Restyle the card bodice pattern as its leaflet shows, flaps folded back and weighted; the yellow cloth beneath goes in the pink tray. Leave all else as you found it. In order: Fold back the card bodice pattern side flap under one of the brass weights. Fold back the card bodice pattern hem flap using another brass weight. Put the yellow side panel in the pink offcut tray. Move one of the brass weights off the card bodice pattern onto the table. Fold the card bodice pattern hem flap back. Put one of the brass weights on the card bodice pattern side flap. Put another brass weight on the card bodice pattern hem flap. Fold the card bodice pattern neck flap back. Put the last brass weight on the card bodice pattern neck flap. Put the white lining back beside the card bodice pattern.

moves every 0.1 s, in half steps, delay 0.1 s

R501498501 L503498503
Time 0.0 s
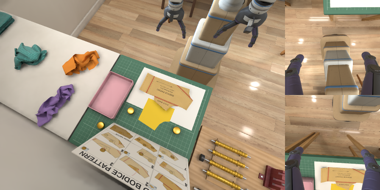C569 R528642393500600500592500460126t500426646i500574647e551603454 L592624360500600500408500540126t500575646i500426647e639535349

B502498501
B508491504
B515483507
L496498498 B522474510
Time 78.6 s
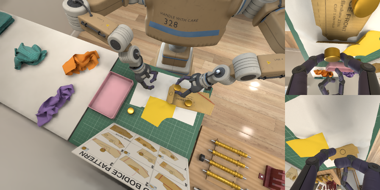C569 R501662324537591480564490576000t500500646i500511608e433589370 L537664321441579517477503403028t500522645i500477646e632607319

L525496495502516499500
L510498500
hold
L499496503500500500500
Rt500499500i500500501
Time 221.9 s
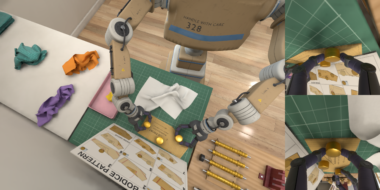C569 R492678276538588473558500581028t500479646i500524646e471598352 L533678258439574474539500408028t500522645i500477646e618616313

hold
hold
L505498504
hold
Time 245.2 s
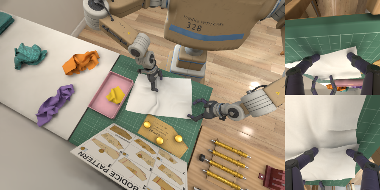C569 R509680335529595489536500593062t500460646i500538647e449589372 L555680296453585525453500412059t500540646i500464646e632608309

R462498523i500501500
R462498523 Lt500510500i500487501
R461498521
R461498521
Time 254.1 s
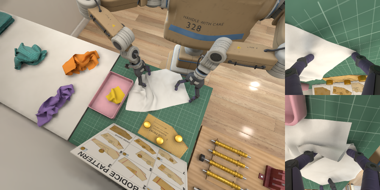C569 R494680343529595489535500594063t500460646i500539646e440590387 L545680317466588467570500428084t500551646i500450647e611598315

hold
Ri500500501
hold
hold
hold
hold
hold
hold
hold
hold
Ri500499500
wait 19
Li500499501
hold
hold
hold
hold
Li500499500
hold
hold
hold
Ri500500499
Li500499499
hold
hold
Ri500500501
Lt500503500i500496500
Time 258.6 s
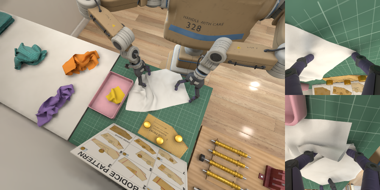C569 R494680343529595489535500594062t500460646i500539646e440590387 L545680317466588467570500428084t500551646i500450646e611598315

L503496501
L501492502t500502500i500495500
L496492508i500497500
L488494515i500500501
L490500514i500501500
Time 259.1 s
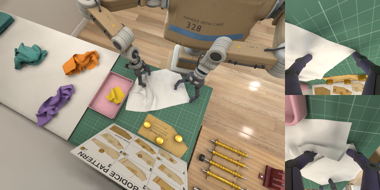C569 R494680343529595489535500594062t500460646i500539647e440590387 L545679318466588467570500428091t500553646i500446646e610598316

L496502508
Li500501500
L503500501
hold
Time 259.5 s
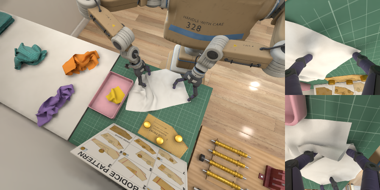C569 R494680343529595489535500594062t500460646i500539647e440590387 L543680319466588467570500428090t500553646i500447646e608598317

Ri500501500
hold
Li500501500
Lt500496500i500506500
hold
Lt500496500
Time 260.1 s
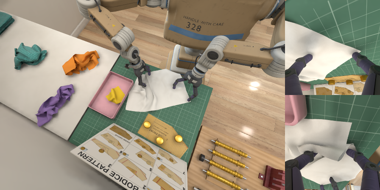C569 R494680343529595489535500594062t500460646i500539646e440590387 L543680319466588467570500428087t500552646i500448646e608598316

Lt500497500i500506500
Li500506500
Lt500501500
Lt500503500i500506501
Li500506501
hold
Lt500501500i500505500
Li500505500
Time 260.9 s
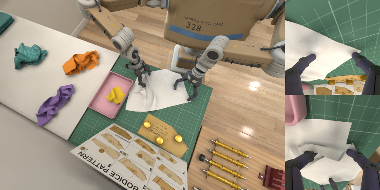C569 R494680343529595489535500594062t500460646i500539646e440590387 L543680319466588467570500428079t500552646i500456646e608598316

hold
Li500501500
Lt500490500i500511499
Lt500481499i500524497
Lt500473497i500536492
Lt500474495i500532491
Lt500476494i500526491
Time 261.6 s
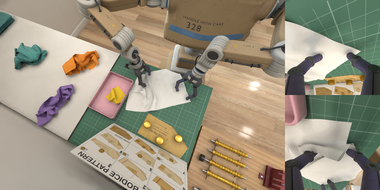C569 R494680343529595489535500594062t500460646i500539646e440590387 L543680319466588467570500428031t500530645i500482642e608598317

Lt500481495i500518494
Ri500501501 Lt500506505i500487509
Lt500506506i500488510
Lt500504504i500491508
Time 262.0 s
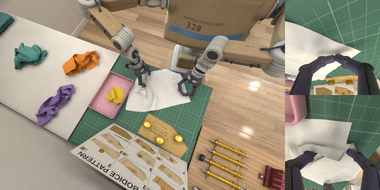C569 R494680343529595489535500594062t500460646i500539647e440590387 L543680319466588467570500428000t500513642i500498638e608598317

Lt500498501
Lt500496501i500503501
Ri500502500 Li500504500
Lt500495500i500505500
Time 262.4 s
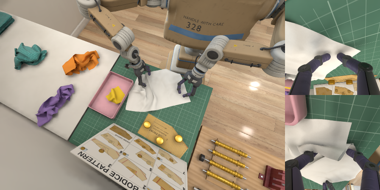C569 R494680343529595489535500594062t500460646i500539647e440590387 L543680319466588467570500428011t500517646i500489647e608598317

Lt500494500i500505500
Li500505500
Lt500495500
Lt500494500
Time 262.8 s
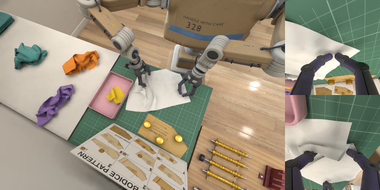C569 R494680343529595489535500594062t500460646i500539647e440590387 L543680319467588467570499428001t500512646i500494647e608598317

Lt500494500
Ri500502500 Lt500497499i500503499
Lt500489495i500515493
Lt500482490i500526485
Lt500478488i500530480
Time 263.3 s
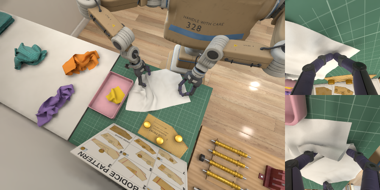C569 R494680343529595489535500594062t500460646i500539647e440590387 L543680319467588467570499428000t500508646i500496646e608598317

Lt500483491i500524486
Lt500491495i500514492
Lt500498498i500504498
Lt500499499i500502499
Lt500499499
Lt500492496i500511494
Lt500484492i500522487
Lt500479489i500528481
Ri500501500
Li500528482
hold
hold
Lt500480490i500529482
Lt500481490i500528482
Lt500486492i500522487
Lt500482490i500526483
Lt500481489i500528481
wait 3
Lt500480489i500529481
hold
hold
R501472502
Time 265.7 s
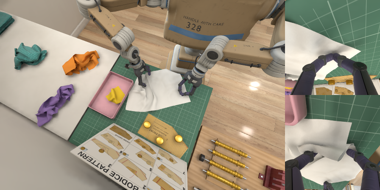C569 R494680343529595489535500594063t500460646i500539646e440590387 L543680319466588467570500428000t500507645i500497646e608598317

R501446502 L502500503t500481489i500528481
R504434502i500499500 Li500528482
R504440502i500499500 L503500501
R503460501 L508500487500504500500t500480489i500529481
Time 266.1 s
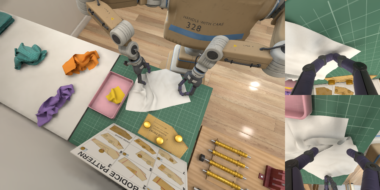C569 R494670343529595489536500593063t500460646i500540647e440585391 L543680319466588467570500428000t500507645i500497646e608598317

L517500474500510500500
L522500464500514500500
L522500461500514500500
L522500461500514500500
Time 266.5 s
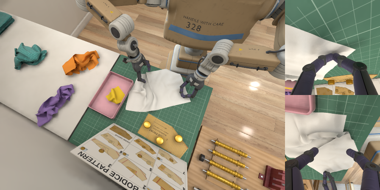C569 R494667343529595489536500593062t500460646i500539647e440584391 L545680315465588469565500424000t500507645i500497646e614599314

L519500461500514500500
L517500460501514502500
L515500458501514502500t500480490
L514500457500514500500
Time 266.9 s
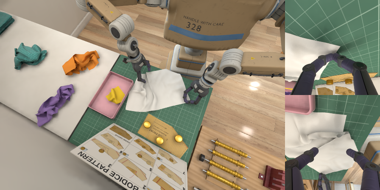C569 R494667343529595489535500593062t500460646i500539647e440584391 L548680307461588473557500418000t500507645i500497646e624599311

L512500456500516500500
L509500456498516501500e522502497
L509502456498514501500e518496498
L506502455498514501500e509500499
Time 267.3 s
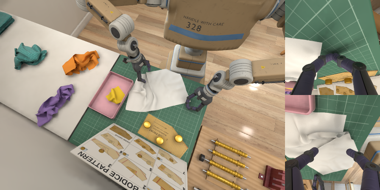C569 R494667343529595489535500593062t500460646i500539647e440584391 L550680297458588478547500412000t500506645i500496646e631599309

L506500455500514500500e506506498
L504500456500514500500
L502502463500512500500
L503502476
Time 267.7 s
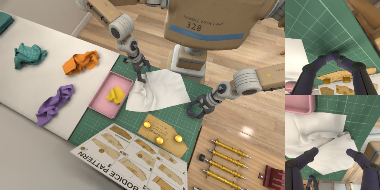C569 R494667343529595489535500593062t500460646i500539647e440584391 L550680289456588483538501407000t500506645i500496646e632600309

hold
L503500498498500501500
hold
hold
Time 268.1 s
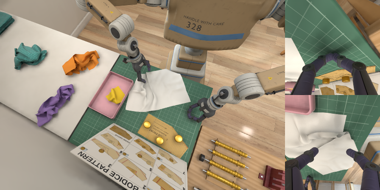C569 R494667343529595489535500593062t500460646i500539647e440584391 L550680287456588484536500407000t500506645i500496646e632600309

R501496502504516502500t500505500i500495500 L504480499498510504500t500481490i500529482
R499494503506532506500 L506460501498518508500t500492494i500517489
R498494504506538506500t500505500i500495500 L511446509499524513500t500511500i500491499
R498494504508538504500t500505500i500495500 L517448522498528516500t500523501i500473501
